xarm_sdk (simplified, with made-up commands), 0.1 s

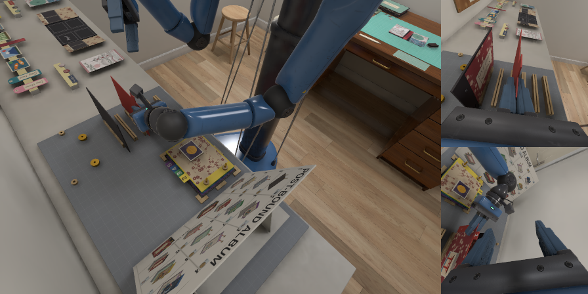R 450 -144 358, 47 75 -47, 39 30 87, 75. L 484 -117 148, 1 -88 -47, -100 -1 0, 6. Base. Camera 651 391 670, -43 -37 -82, -74 67 8
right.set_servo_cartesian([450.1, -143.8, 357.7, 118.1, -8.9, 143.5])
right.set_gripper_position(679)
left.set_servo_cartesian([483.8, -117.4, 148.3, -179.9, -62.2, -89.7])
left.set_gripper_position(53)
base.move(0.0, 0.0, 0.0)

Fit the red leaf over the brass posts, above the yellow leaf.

right.set_servo_cartesian([448.1, -110.3, 336.9, 121.2, -8.9, 143.1])
left.set_servo_cartesian([482.9, -86.6, 164.2, -179.6, -62.3, -89.9])
left.set_gripper_position(0)
base.move(-0.1, -0.1, 0.0)
